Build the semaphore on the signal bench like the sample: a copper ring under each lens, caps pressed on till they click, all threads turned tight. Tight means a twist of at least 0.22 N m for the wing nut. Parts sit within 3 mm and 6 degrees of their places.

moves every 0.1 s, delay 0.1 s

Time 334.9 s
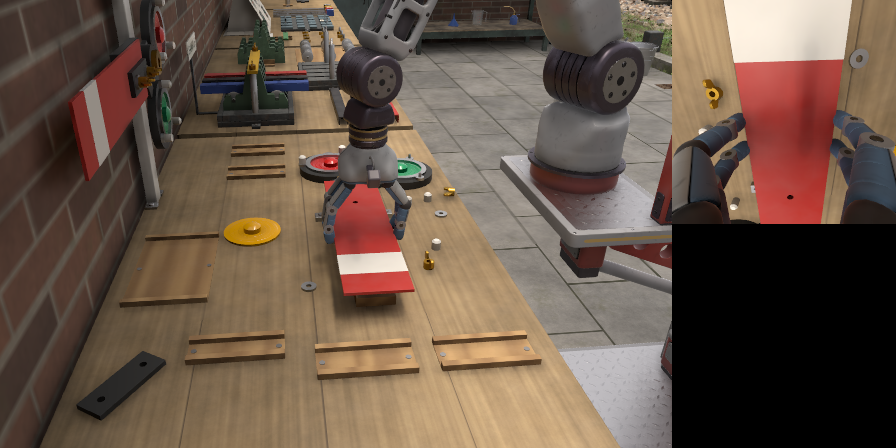C529 R510617465499600500400499491094t518451647i518561648m482561648r482452647e558477489

R500510500
R500514500
R500516500
R500513500
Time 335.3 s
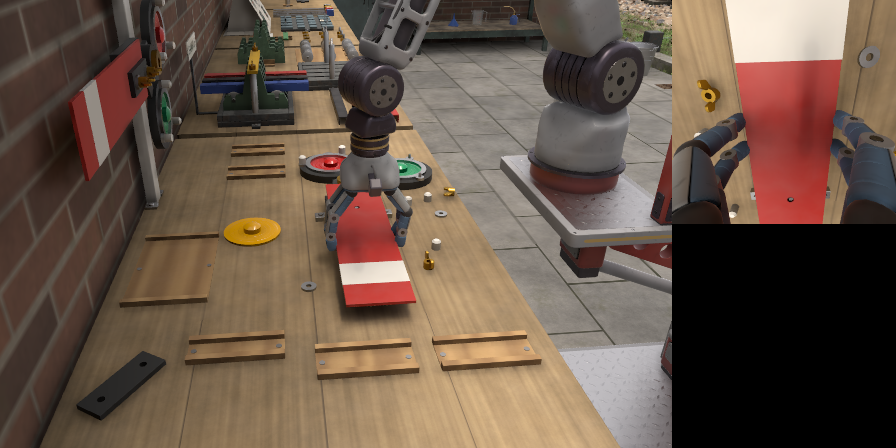C529 R510622466500600500400500491094t518451647i518561648m482561648r482452647e555480487

R500507500
hold
hold
R500500500t500516499i500472502m500471501r500532496
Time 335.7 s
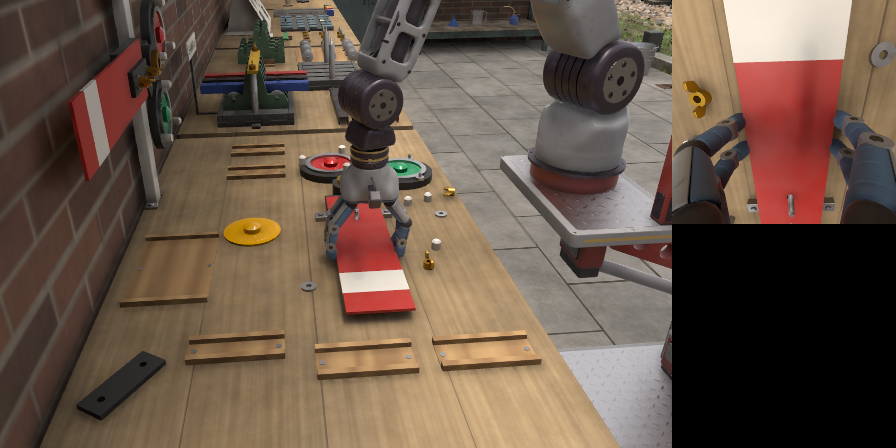C529 R510625466500600500400500491095t518451647i518562648m482562648r482451647e553481486

Rt500506500i500491502m500490502r500511500
R500499500t500499500i500501500m500501500r500499500
hold
Rt500499500
Ri500500501m500500501r500499500
Rt500497500i500502500m500502500r500498500
R500497500t500490500i500508500m500507500r500491500
R500485500t500485500i500508499m500509499r500485500
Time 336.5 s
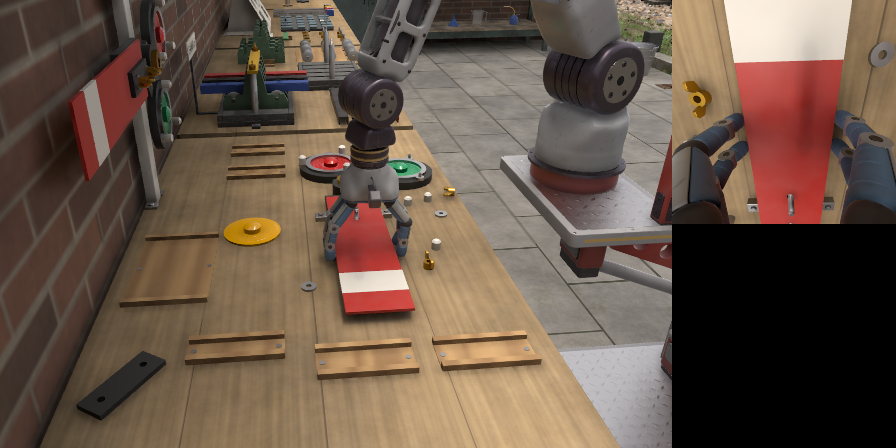C529 R510625466499600500400499491106t518445648i518567648m482567648r482446647e553481486

R500472500t500485499i500506499r500483500
R500464500i500503499
R500466500m500501500
R500478500
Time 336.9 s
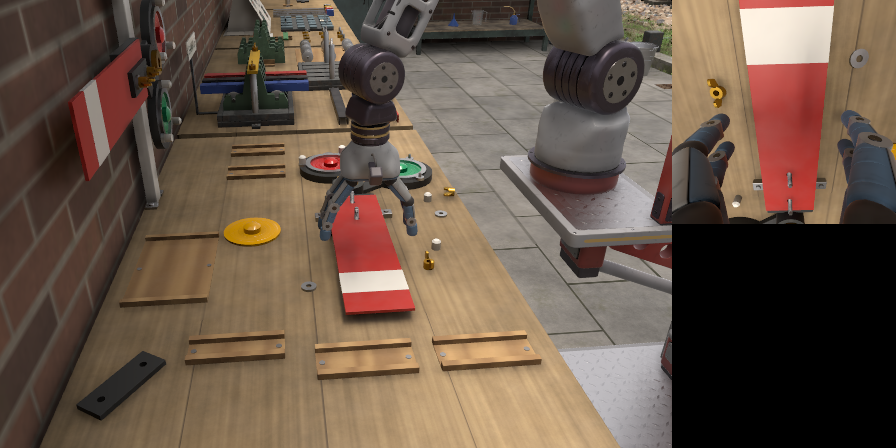C529 R510612466499600500400499491126t518430647i518573647m482574647r482429647e562475490

R500491500
hold
Rm500499500
Ri500499500m500498500 B501500500
Rm500498500 B509500500
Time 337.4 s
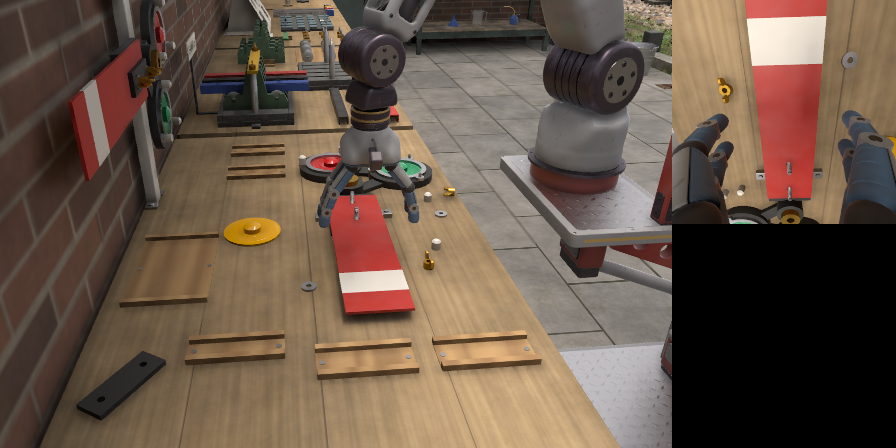C529 R510610466499600500400499491126t518430646i518573647m482573647r482429647e563474491

Ri500498500m500498500 B524500500
Ri500498500 B541500500
B552500499
B556500499
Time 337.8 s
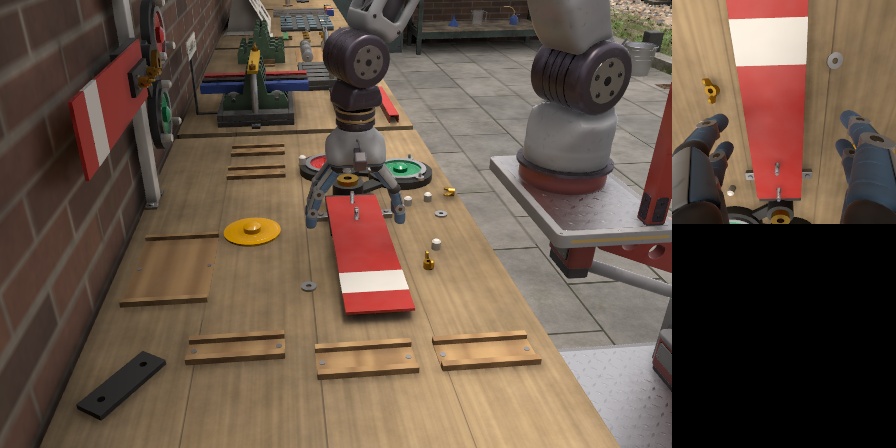C529 R499610465499600500400499491125t518430646i518571647m482570647r482429647e550474490

B553500499
B543500500
B526500500
hold
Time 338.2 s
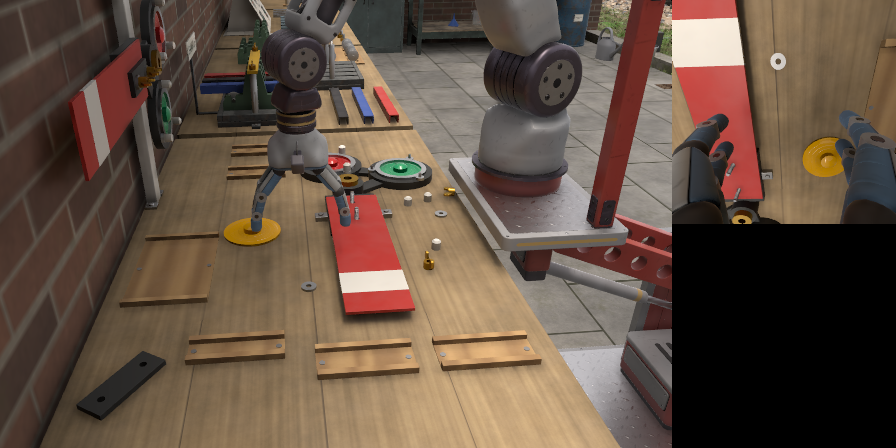C529 R479610463500600501400500491124t518430646i518570647m482570647r482429647e531474488

hold
hold
hold
hold
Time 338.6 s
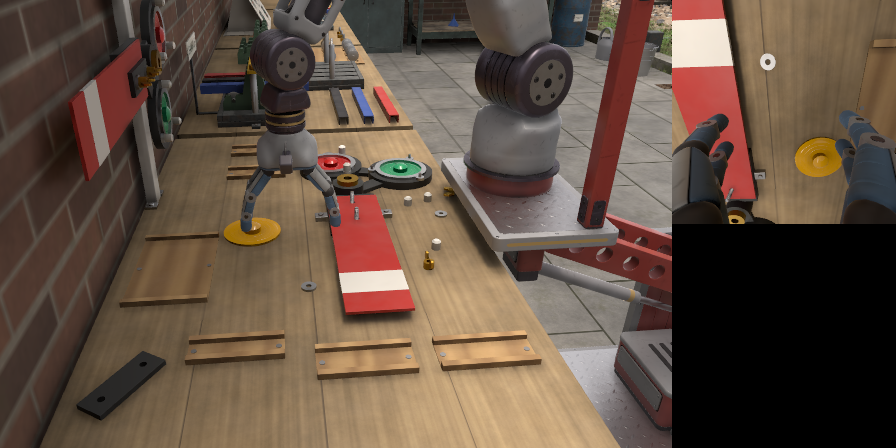C529 R478610463499600500400500491124t518430646i518570647m482570647r482429647e532474488

hold
R497500496500501500500t500503500i500498500m500498500r500502500
R493500490500502500500t500506500i500495500m500495500r500506500
R488501481500504500500t500509500i500492500m500492500r500509500
R484500475500506500500t500510500i500490499m500490499r500510499
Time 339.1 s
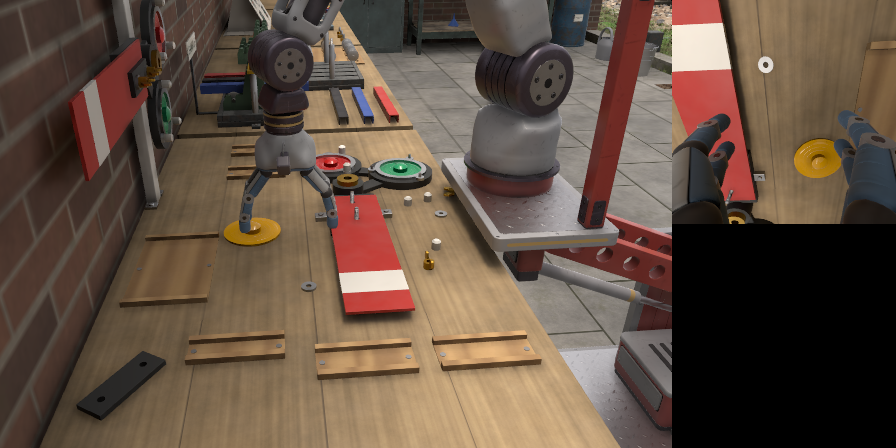C529 R475610459499600500400499494112t518436647i518565647m482565647r482435647e530475486

R481500470500507500500t500508500i500490499m500490499r500510499
R479500468500507500500t500506500i500490500m500490500r500510500
R479501468500507500500t500504500i500490500m500490500r500510500
R479501468500507500500t500505500i500489500m500489500r500511500
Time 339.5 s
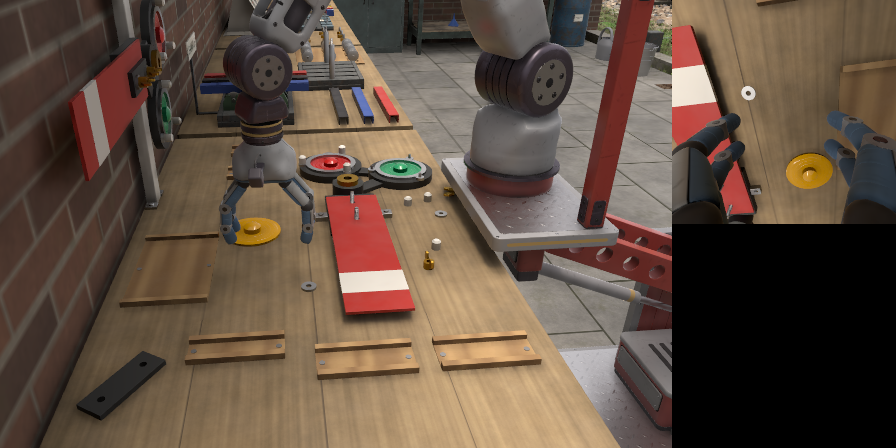C529 R468610448500600501400500503092t518445647i518554647m482554647r482446647e525480479

R479500468499507500500t500506500i500488496m500489496r500511496
R479501467499507500500t500508500i500489491m500489491r500511491
R479501468500507501500t500508498i500489487m500489487r500511487
R479501467500507501500t500508494i500496493m500496493r500504493
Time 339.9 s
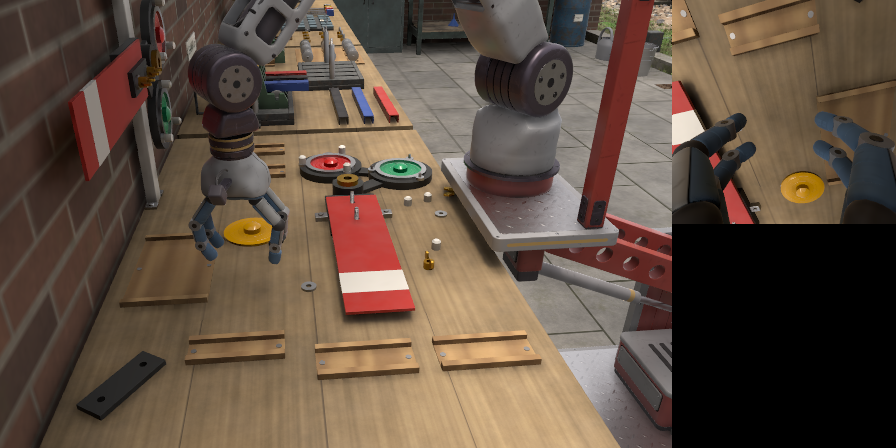C529 R460610435500600500401500513068t518453647i518538640m482538640r482462640e520487472

R478500467500507500500t500508491i500496493m500496493r500504493
R478500467499508500500t500508490
R479501467499508500500t500504494
R479500468500507500500t500503496
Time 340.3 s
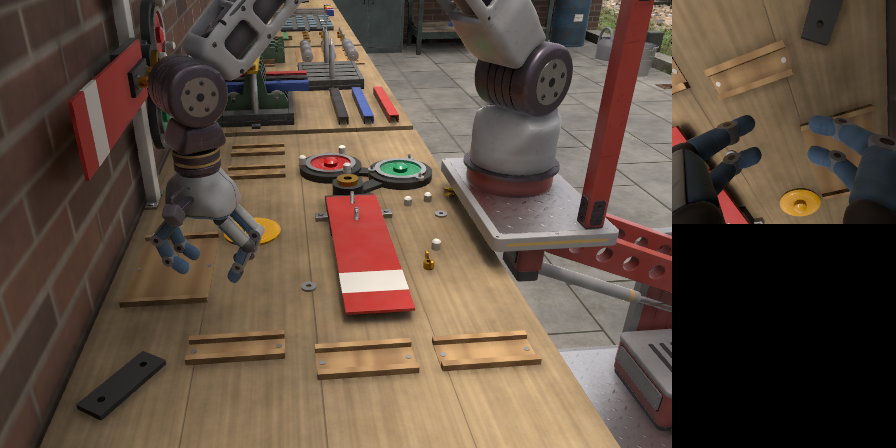C529 R451610422500600500403500524051t518465636i518532631m482532632r482468631e514496465

R479502468500507500500t500503496
R479501468500507501500t500503500i500497499m500496499r500503499
R480503468499507501500t500506500i500490496m500489496r500510496
R480504469500507500500t500500499i500501500m500501500r500499500
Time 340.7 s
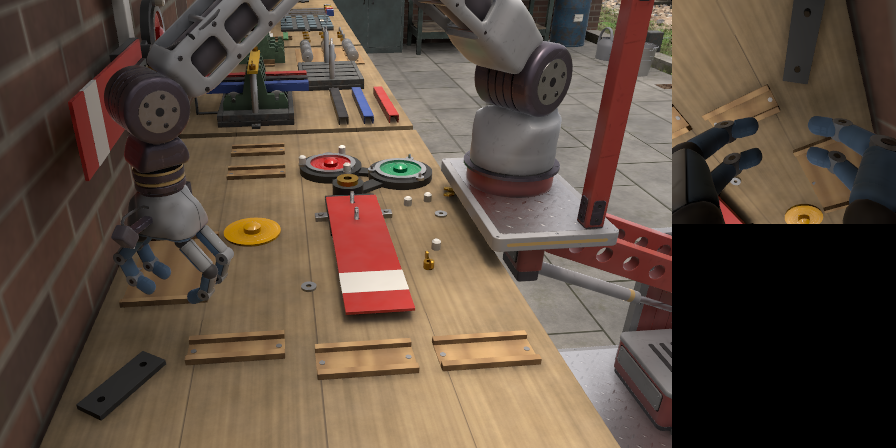C529 R443610409500600501406500533046t518468633i518530630m482530630r482469630e509506458

R480508470500507500500t500499497m500504501
R481511471500506500500r500495502
R483515474499506501500
R485518477499505501500
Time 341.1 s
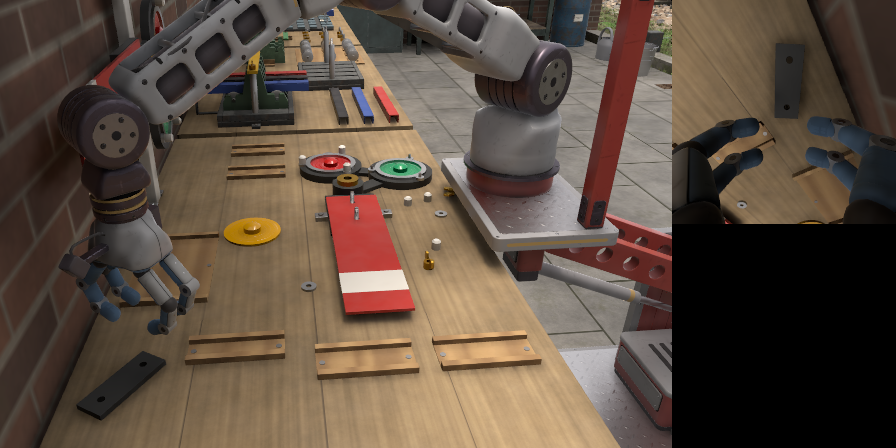C529 R435614397500600501409500542048t518468631i518532631m482531631r482468631e504522451

R488521482500504500500
R492523487500503500500
R495520493
R498513496
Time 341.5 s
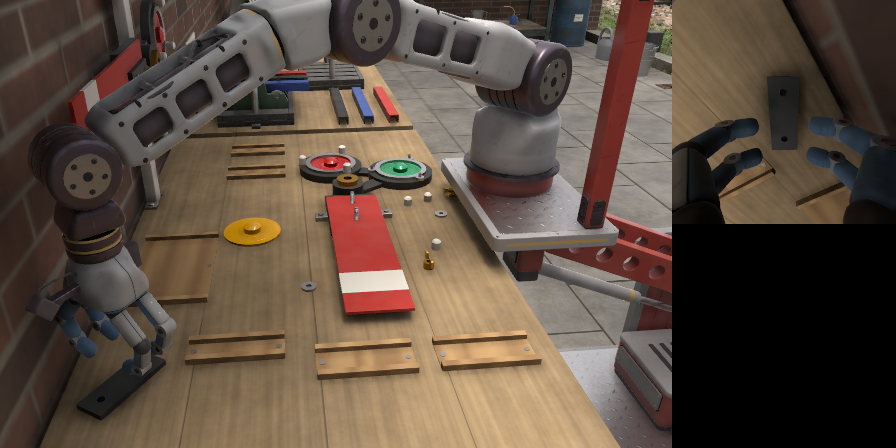C529 R431622390500600500412500547048t518468631i518532631m482532631r482468631e501535447

R499507499
hold
hold
hold
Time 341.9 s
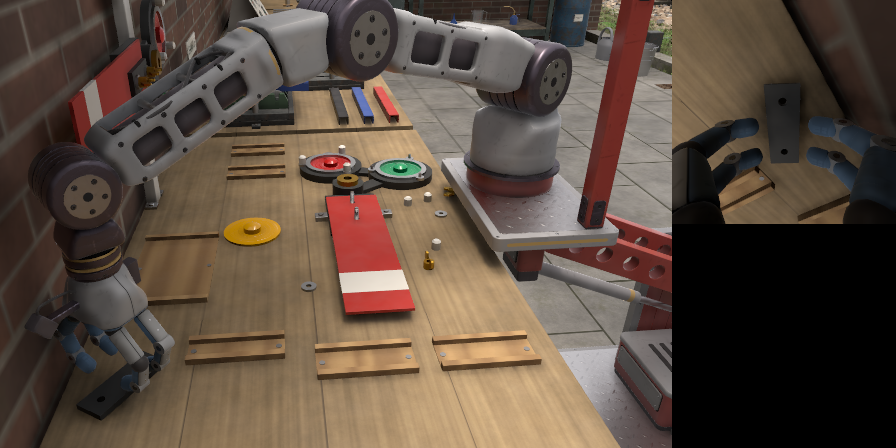C529 R430625389500600500412500547048t518468631i518532631m482532631r482468631e500536447

R500509499
R501517499t500501500i500498500m500498500r500502500
R501520499t500505500i500495500m500495500r500505500
R500513500t500508500i500491500m500491500r500509500
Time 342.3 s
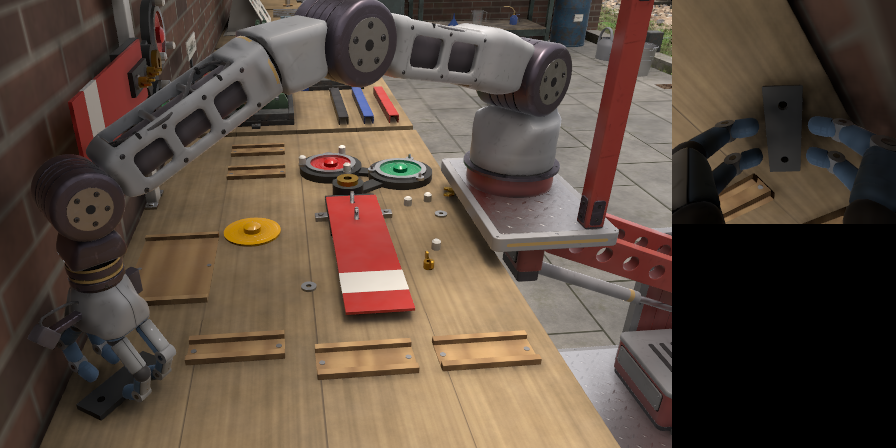C529 R430630389500600500412500547045t518470631i518530631m482530631r482470631e500539446

R500508500i500493500m500495500r500505500
Rt500504500i500495500m500501500r500502500
Rt500501498i500496498m500495498r500505498
Rt500506496i500487494m500486494r500513494
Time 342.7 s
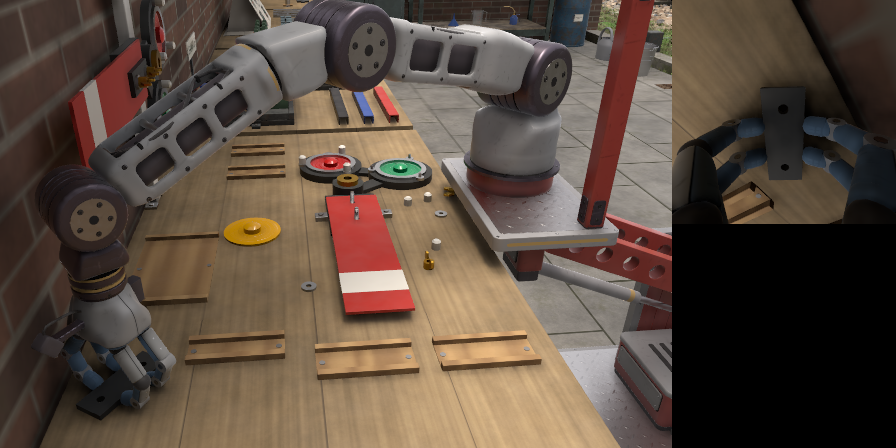C529 R430631389500600500412500547036t518474631i518527631m482527631r482474631e500539446

Rt500511494i500480490m500479490r500520490
Rt500513495i500480491m500479490r500521490
R500500500t500512495m500480491
R500492500500499500500r500520491
R500481500
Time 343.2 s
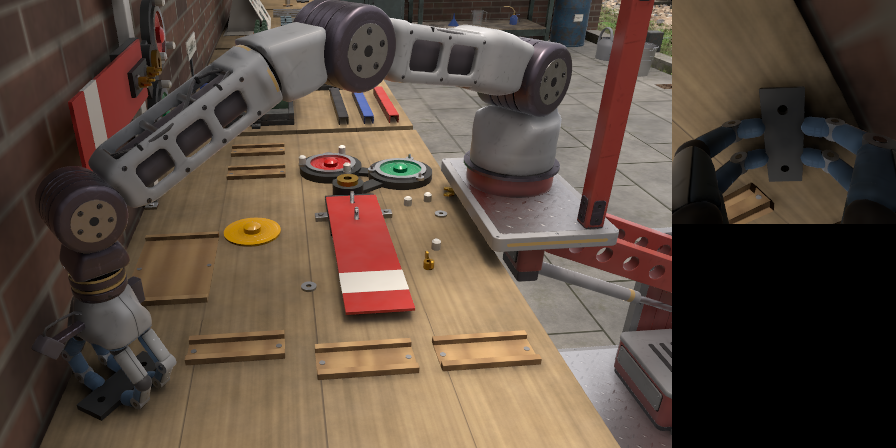C529 R430630389500600500411500546034t518475630i518525629m482525629r482475630e500539446

R502464500
R506455500
R515454501
R524462502
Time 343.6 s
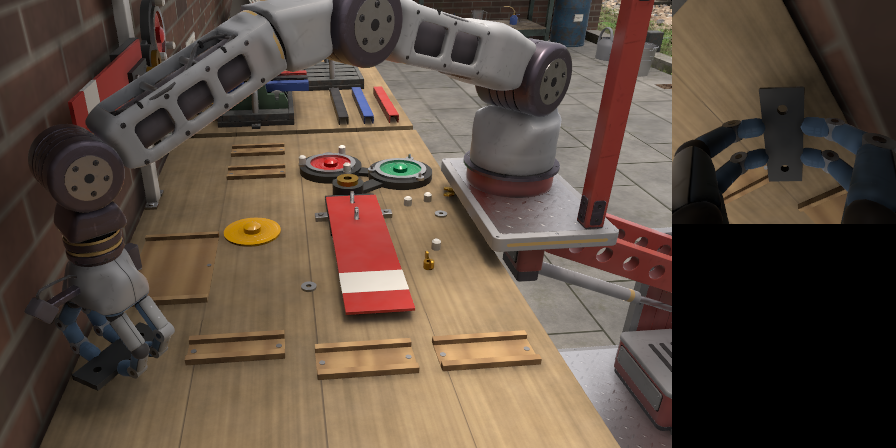C529 R433616389500600500411500546034t518475630i518525629m482525629r482475630e503528448

R528476503
R525490503
R515498502
R506499500
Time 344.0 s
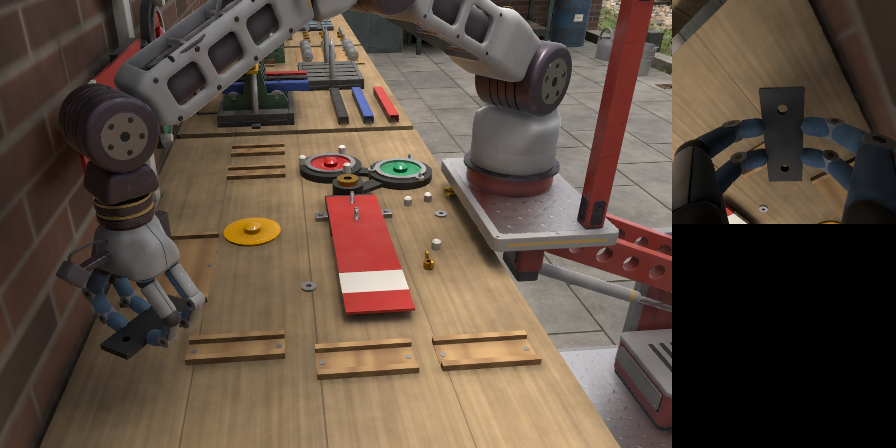C529 R443610390500600500411500546034t518474630i518525629m482525629r482475630e509515449

hold
hold
B499500500
B494500500
B484500500
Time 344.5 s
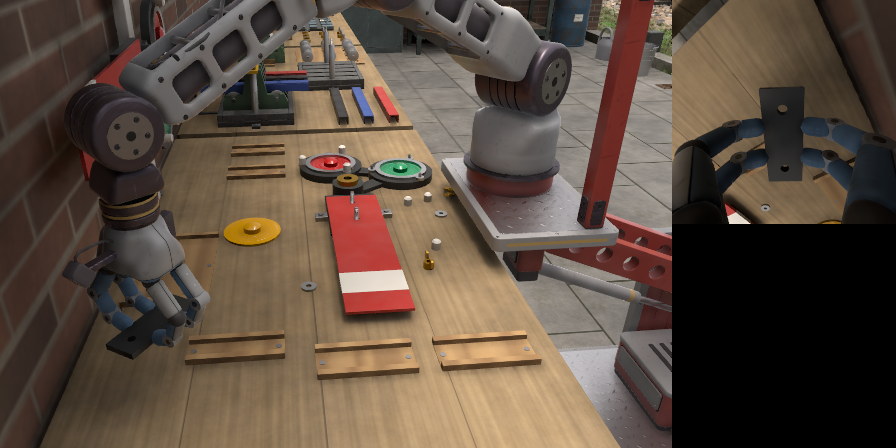C529 R443610390500600500411500546034t518474630i518525629m482525629r482475630e510516449

B471500500
B459500500
B449500500
B442500499
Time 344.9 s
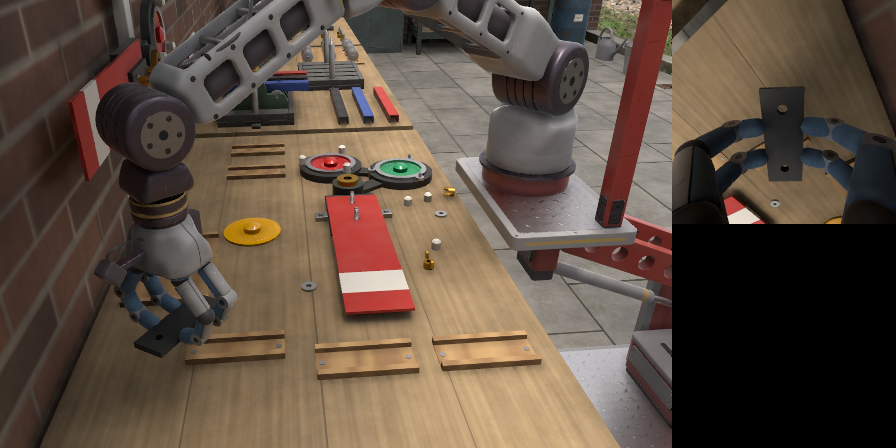C529 R455610391500600500411500546034t518474630i518525629m482525629r482475630e525516451

B436500499
B432500499
B429500500
B430500500
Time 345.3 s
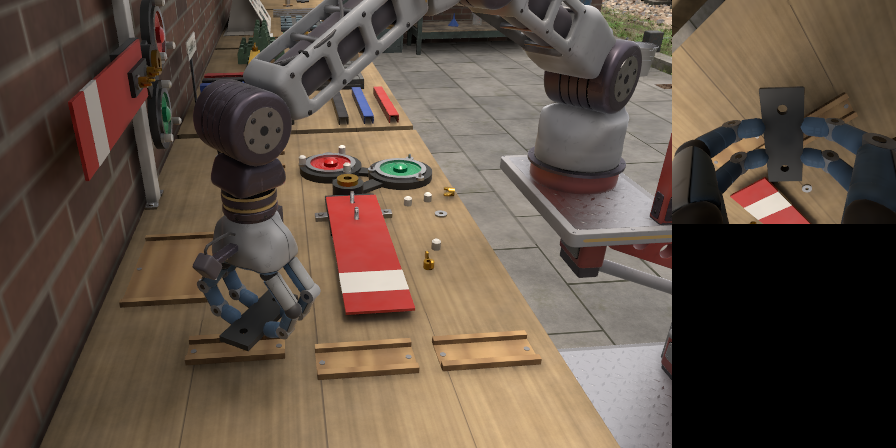C529 R481610394500600500411500546034t518474630i518525629m482525629r482475630e552516453

B433500500
B438500500
B445500500
B454500499
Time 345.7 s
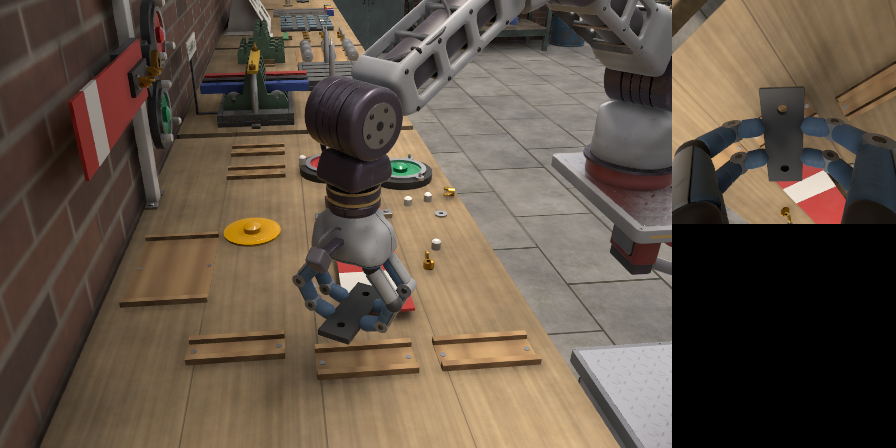C529 R508610396500600500411500546034t518474630i518525629m482525629r482475630e577516455

B464500499
B475500500
B488500500
hold
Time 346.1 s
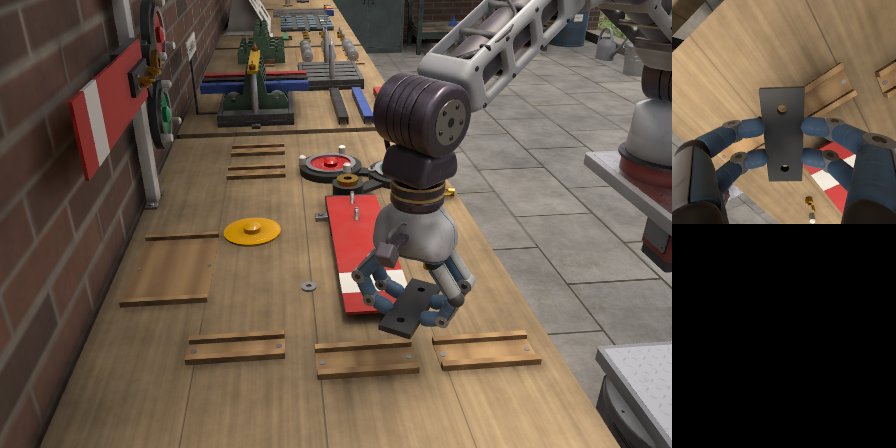C529 R522610398500600500411500546034t518474630i518525629m482525629r482475630e589515457

hold
hold
hold
R499499510500498500500
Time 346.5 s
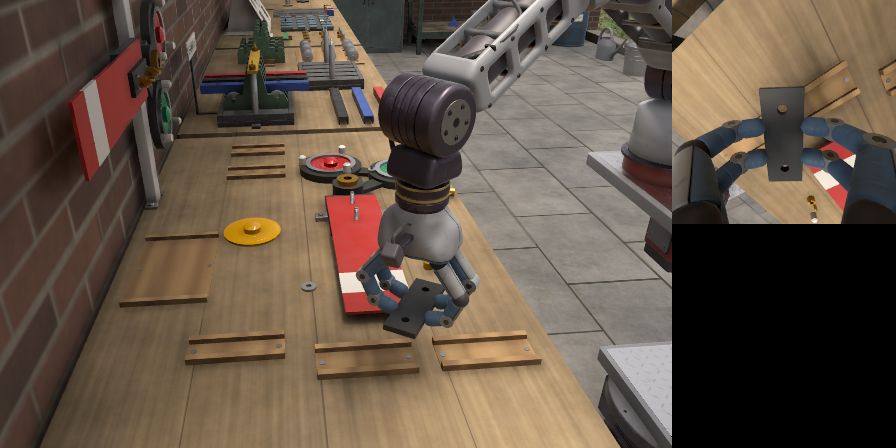C529 R521610398500600500411500546034t518474630i518525629m482525629r482475630e588516457

R498499522500497500500
R497499537500495500500
R496499547500493500500
R495499554500491500500
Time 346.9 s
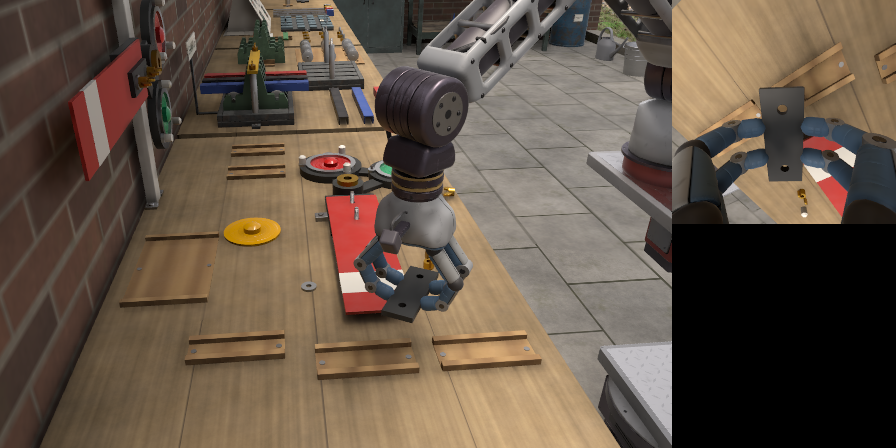C529 R520610411500600500408500540034t518474630i518525629m482525629r482475630e588508464

R495499554500491500500
R496499554500491500500
R496499554500492500500
R496499554500492500500
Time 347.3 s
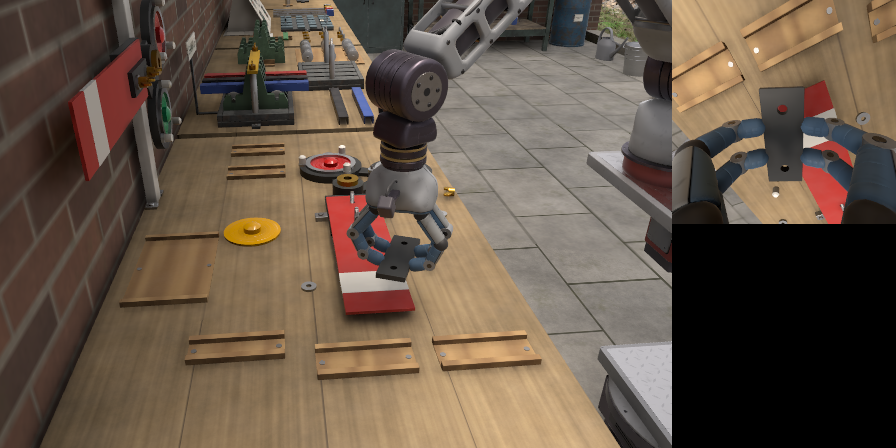C529 R518610433500600500404500528034t518475630i518525629m482525629r482475630e588499476

R496500554500492499500
R496499554500491499500
R495500554501491500500
R495499554501491500500
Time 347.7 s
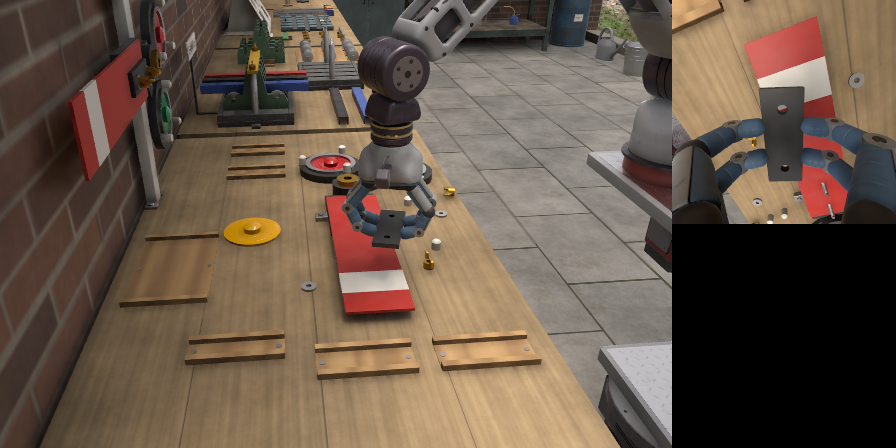C529 R517610455500600500401500516034t518475630i518525629m482525629r482475630e587494487

R495500553500492500500
R496500553500492500500
R496500553500492500500
R495502553500492500500
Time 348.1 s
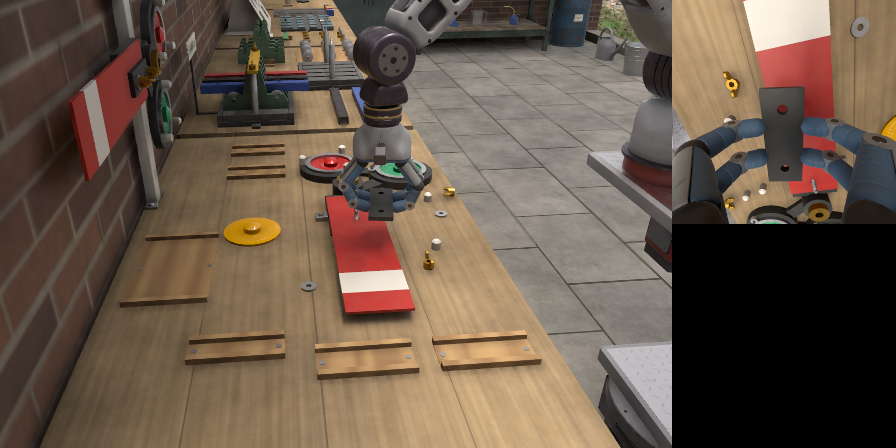C529 R515611477500600500400500505034t518475630i518525629m482525629r482475630e587491498

R496504551500492500500
R496511547501492500500
R497515542501493500500
R497517529
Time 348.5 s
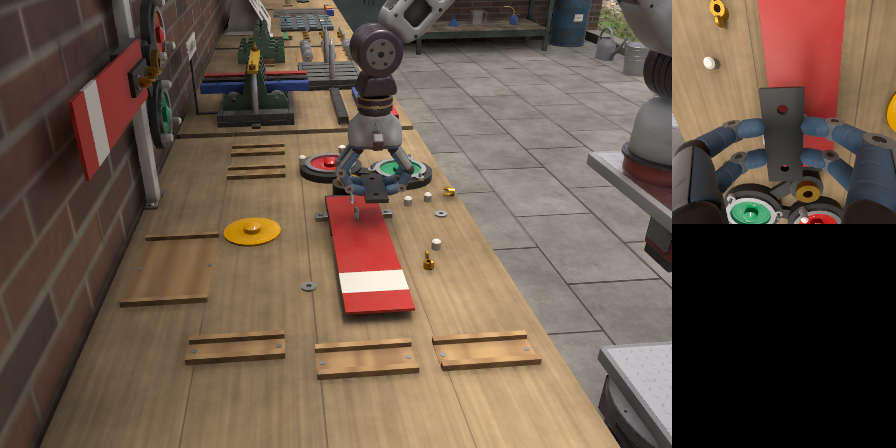C529 R513616499500600500400500493034t518475630i518525629m482525629r482475630e584491507

R499513516500498500500
R500509507
R500504504
hold
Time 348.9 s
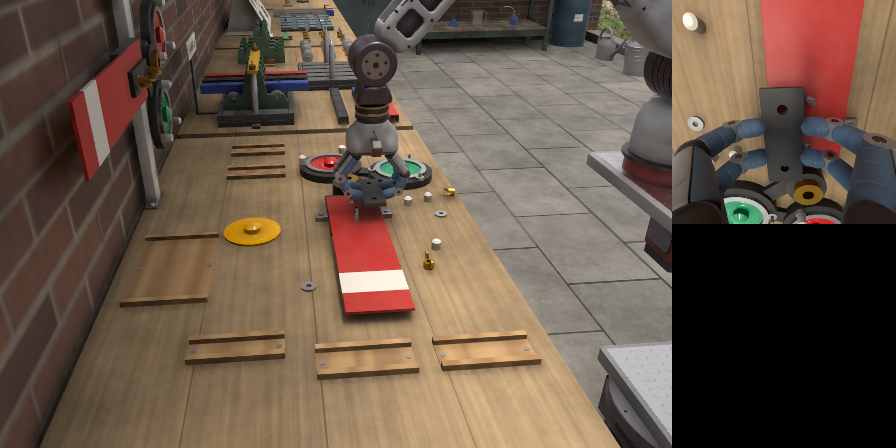C529 R513619502500600500400500492034t518475630i518525629m482525629r482475630e582493510

hold
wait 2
R492500498
R485500497
R483500497501499500500t500513493m500481492
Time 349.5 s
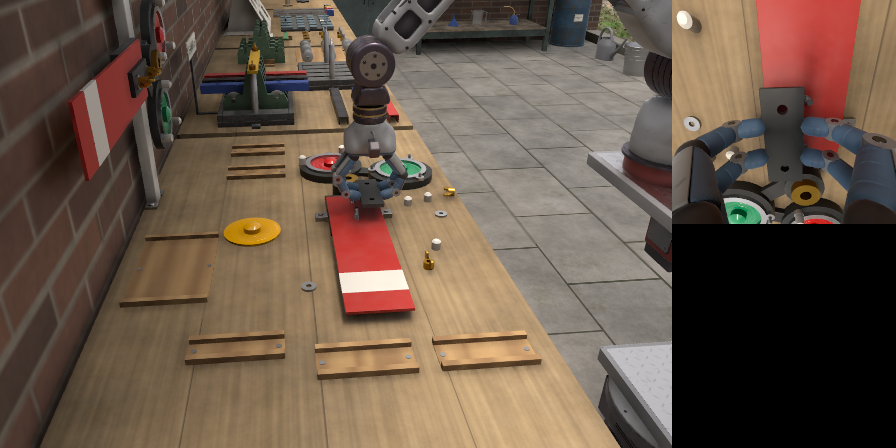C529 R510619501500600500400500492034t518475630i518525629m482525629r482475630e580495509

R486500497
R489500498
R493500499
R496501500
